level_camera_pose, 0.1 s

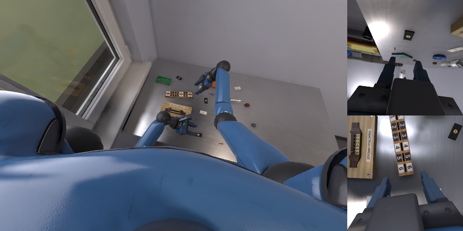R 165 672 517, -50 87 3, 6 0 100, 68. L 125 675 209, 78 62 -9, 12 0 99, 42. Base. Camera 768, 0 91 41, 100 0 0
R541668379450587503506500600068 L531669302578562491512500599042 B500500500

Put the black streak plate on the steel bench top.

R543663379450587502505500600068 L529664303578562491512500599042
